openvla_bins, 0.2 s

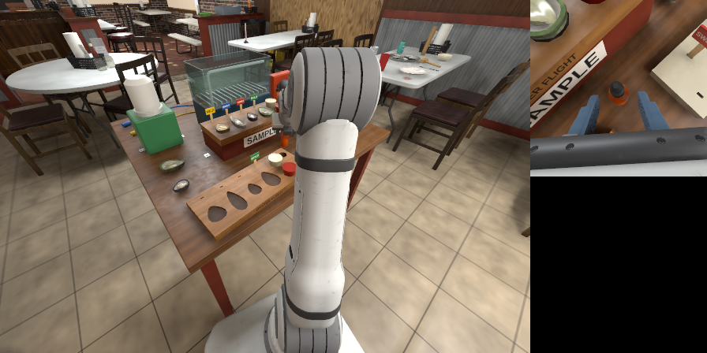R 83 -175 821, 2 23 97, 100 2 -3, 50. Base. Camera 498, 0 -74 -68

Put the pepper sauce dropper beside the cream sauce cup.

129 130 142 128 128 128 98 128 128 128
